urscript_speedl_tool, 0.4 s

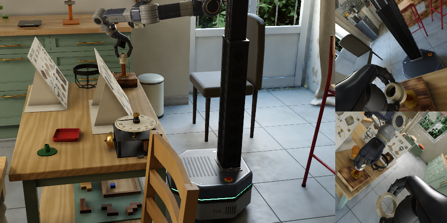R -166 485 2586, 0 100 0, -89 0 -46, 53, tips 15 10 124, 24 78 125, 6 78 125, -10 43 56, -22 42 50. L -234 607 2379, -1 100 -1, -87 -1 -49, 41, tips 13 -20 124, 24 -75 125, 6 -76 125, -10 -43 56, -22 -42 51. Base. Camera 1576, 0 36 93, 100 -1 0

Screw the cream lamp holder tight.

speedl(in_tool([0.001, 0.000, 0.000, 0.00, 0.00, 0.00]), a=5) # right
rq_move(154) # right
set_thumb([-0.002, 0.000, 0.002]) # right
set_index([0.000, 0.000, 0.000]) # right
set_middle([0.000, 0.000, 0.000]) # right
set_ring([0.000, 0.000, 0.000]) # right
set_little([0.000, 0.000, 0.000]) # right
speedl(in_tool([0.001, -0.001, 0.000, 0.00, 0.00, -1.87]), a=5) # left
rq_move(130) # left
set_thumb([0.004, 0.003, 0.002]) # left
set_index([0.000, -0.002, 0.003]) # left
set_middle([0.003, 0.000, 0.002]) # left
set_ring([0.001, 0.005, 0.021]) # left
set_little([0.001, 0.007, 0.018]) # left
set_base([0.000, 0.000, 0.000])
